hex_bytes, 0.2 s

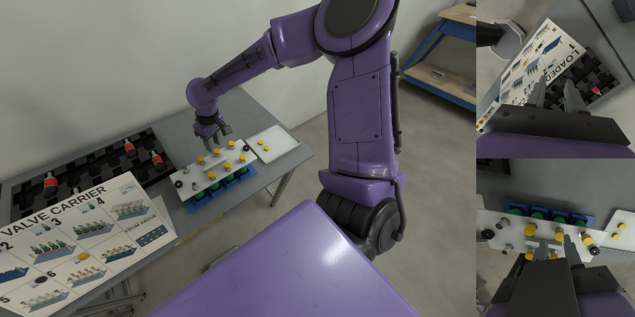R -92 486 389, 1 100 -5, 58 3 82, 33. L -576 339 45, 0 100 0, -92 0 39, 36. Base. Head -33 56. Camera 668, 0 83 56, 100 0 0

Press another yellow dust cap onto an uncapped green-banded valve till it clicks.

6C5A948098417C58A6A738008008008008008009D6800800800800800
